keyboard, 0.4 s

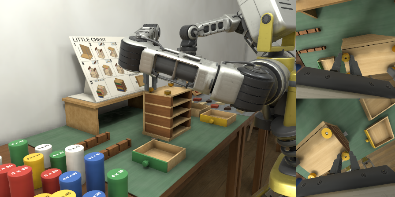R 164 183 1024, -1 100 0, 86 0 50, 23. L 9 183 950, 0 100 1, 86 0 50, 23. Base. Camera 383, 0 23 97, 100 0 0

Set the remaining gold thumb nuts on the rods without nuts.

R> q10 z15 L> q10 z15
